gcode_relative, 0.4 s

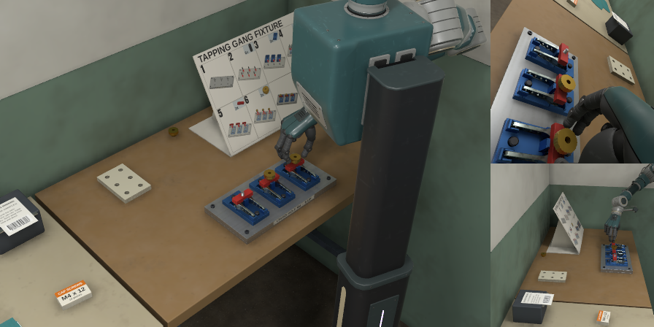R 341 -31 84, 2 6 -100, -3 100 6, 36, tips 15 21 124, 24 72 125, 7 72 125, -10 40 66, -21 40 59. Base. Camera -883 628 1159, 72 -30 -62, -39 -92 0

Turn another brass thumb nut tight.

G91 G1 X1.1 Y1.2 Z0.0 A-0.5 B0.0 C38.5 S35.2
M100 (little) 0.4 -1.0 1.1
